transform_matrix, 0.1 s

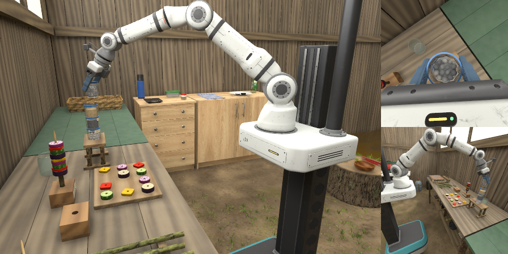R 701 -462 342, 44 -32 -84, -59 -81 0, 56. Base. Camera 798 739 483, -42 -86 -27, -90 44 0
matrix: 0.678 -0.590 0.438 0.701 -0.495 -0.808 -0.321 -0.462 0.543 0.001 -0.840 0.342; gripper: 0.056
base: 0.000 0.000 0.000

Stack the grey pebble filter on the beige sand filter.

matrix: 0.687 -0.574 0.445 0.711 -0.480 -0.819 -0.315 -0.456 0.545 0.003 -0.838 0.343; gripper: 0.048
